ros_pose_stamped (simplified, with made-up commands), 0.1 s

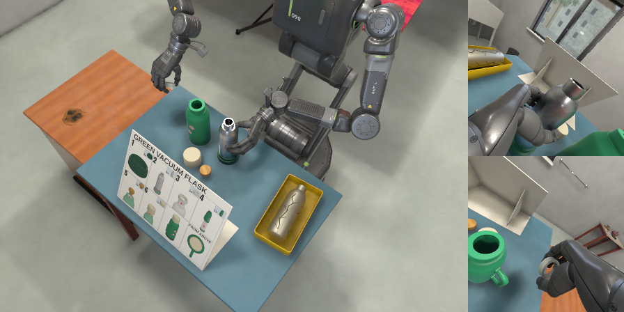R 466 -281 933, 0 0 -100, 98 -18 0, 28, tips 16 26 124, 21 68 125, 4 68 126, -13 70 122, -28 71 109. L 471 -18 857, 67 -68 -28, -71 -70 -1, 59, tips 15 -10 124, 20 -83 125, 4 -84 125, -12 -84 121, -28 -81 109. Base. Camera 1032 419 1926, -42 -30 -86, -62 79 2
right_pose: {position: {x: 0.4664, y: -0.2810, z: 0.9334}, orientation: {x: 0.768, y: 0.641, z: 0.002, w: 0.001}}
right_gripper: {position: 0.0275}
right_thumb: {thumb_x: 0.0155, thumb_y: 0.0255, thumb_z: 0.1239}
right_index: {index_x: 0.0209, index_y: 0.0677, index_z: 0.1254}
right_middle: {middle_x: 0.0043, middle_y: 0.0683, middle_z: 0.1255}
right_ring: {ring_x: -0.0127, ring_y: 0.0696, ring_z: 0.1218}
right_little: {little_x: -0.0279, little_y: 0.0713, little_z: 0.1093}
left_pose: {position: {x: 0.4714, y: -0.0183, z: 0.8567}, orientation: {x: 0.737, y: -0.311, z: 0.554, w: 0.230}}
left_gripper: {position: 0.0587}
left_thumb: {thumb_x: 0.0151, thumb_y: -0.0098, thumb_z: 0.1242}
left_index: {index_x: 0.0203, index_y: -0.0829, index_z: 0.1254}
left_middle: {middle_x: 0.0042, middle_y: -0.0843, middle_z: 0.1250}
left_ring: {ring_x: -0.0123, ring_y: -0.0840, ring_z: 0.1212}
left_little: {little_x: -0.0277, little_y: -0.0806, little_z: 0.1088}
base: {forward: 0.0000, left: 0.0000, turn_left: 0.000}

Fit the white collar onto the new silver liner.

right_pose: {position: {x: 0.4662, y: -0.2853, z: 0.8933}, orientation: {x: 0.768, y: 0.640, z: 0.002, w: 0.002}}
right_gripper: {position: 0.0288}
right_index: {index_x: 0.0207, index_y: 0.0684, index_z: 0.1253}
right_middle: {middle_x: 0.0043, middle_y: 0.0692, middle_z: 0.1255}
right_ring: {ring_x: -0.0127, ring_y: 0.0692, ring_z: 0.1218}
right_little: {little_x: -0.0278, little_y: 0.0728, little_z: 0.1093}
left_pose: {position: {x: 0.4713, y: -0.0183, z: 0.8573}, orientation: {x: 0.737, y: -0.310, z: 0.554, w: 0.230}}
left_gripper: {position: 0.0443}
left_thumb: {thumb_x: 0.0160, thumb_y: -0.0344, thumb_z: 0.1207}
left_index: {index_x: 0.0200, index_y: -0.0721, index_z: 0.1245}
left_middle: {middle_x: 0.0054, middle_y: -0.0746, middle_z: 0.1233}
left_ring: {ring_x: -0.0118, ring_y: -0.0803, ring_z: 0.1209}
left_little: {little_x: -0.0276, little_y: -0.0805, little_z: 0.1088}
base: {forward: 0.0001, left: 0.0000, turn_left: 0.000}
